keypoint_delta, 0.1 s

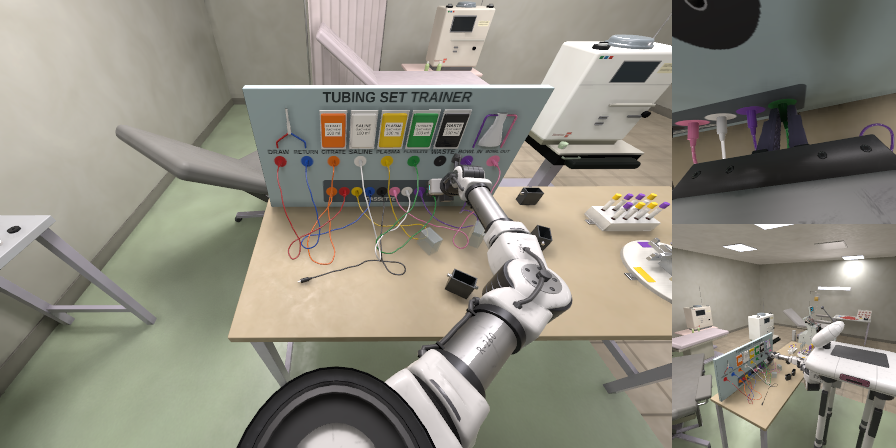R 352 543 699, 0 74 67, 100 -1 0, 11. Base. Head 0 45. Camera 626, 0 71 71, 100 0 0

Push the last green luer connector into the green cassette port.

R501499498477500499519500500 B500500500 E501500
